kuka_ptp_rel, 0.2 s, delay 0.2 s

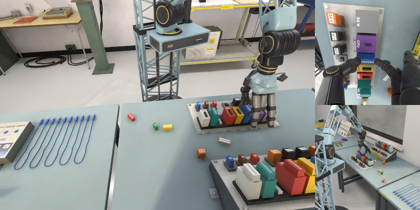R joints -23 38 -23 111 25 34 5, 681 58 97, 3 0 -100, 94 -35 3, 35, tips 0 -30 175, 30 107 171, 0 28 177, -30 95 176. Torso joints 517. Camera 964 -509 585, -67 30 -68, 44 90 -3

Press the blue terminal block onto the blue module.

PTP_REL {A1 -0.10, A2 -0.25, A3 -0.11, A4 0.06, A5 -0.13, A6 0.16, A7 0.10}
GRIP(36.0)
SET_thumb({thumb_x 0.0, thumb_y -8.0, thumb_z 2.5})
SET_index({index_x 0.0, index_y -1.2, index_z 1.5})
SET_middle({middle_x 0.0, middle_y 13.4, middle_z 4.7})
